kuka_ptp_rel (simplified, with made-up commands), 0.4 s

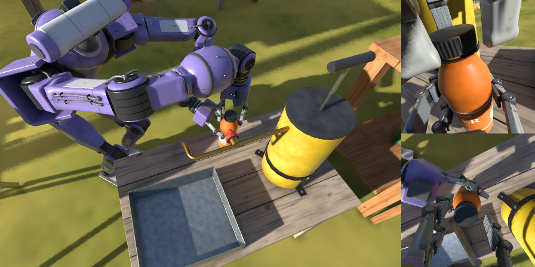R joints 149 37 -97 72 -68 83 145, 685 101 236, 0 0 -100, 99 14 0, 68. L joints 102 72 -89 129 -14 -75 107, 695 100 127, 95 -13 -29, -13 -99 0, 67. Torso joints 157. Camera 814 -470 903, -24 53 -81, 91 41 0

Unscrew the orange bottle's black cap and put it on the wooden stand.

R: GRIP(26.5)
L: GRIP(55.0)
